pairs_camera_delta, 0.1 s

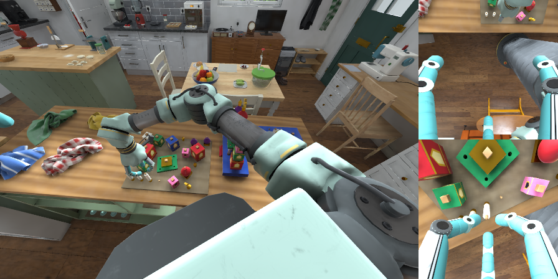R -285 127 606, 0 65 76, 45 68 -58, 28, tips 0 -22 146, 19 11 146, -19 11 146. L -383 -2 182, 0 65 76, 90 -33 28, 142, tips 0 82 147, 71 -41 147, -71 -41 147. Base. Head -26 49. Camera 670, 0 -65 -76

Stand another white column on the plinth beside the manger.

R: position x=-8 y=+10 z=+8 rotation rx=+0.2 ry=-0.2 rz=+0.1 grip=-1 thumb thumb_x=+0 thumb_y=-1 thumb_z=+0 index index_x=+0 index_y=+0 index_z=+0 middle middle_x=+0 middle_y=+0 middle_z=+0 | L: position x=+1 y=+0 z=+0 | base forward=+0 left=+0 turn_left=+0.0 | head pan=+0.1 tilt=+0.0
